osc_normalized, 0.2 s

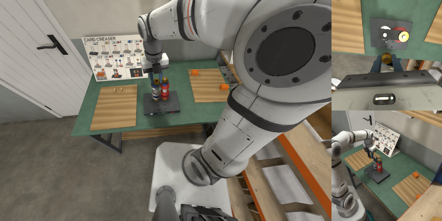R 399 239 260, 0 -1 -100, 38 -93 1, 29. Base. Camera -8 156 646, 53 5 -85, 9 -100 0

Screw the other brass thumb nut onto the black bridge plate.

[0.025, 0.008, -0.003, 0.000, 0.000, 0.000, 1.00, 0.000, 0.000, 0.000]
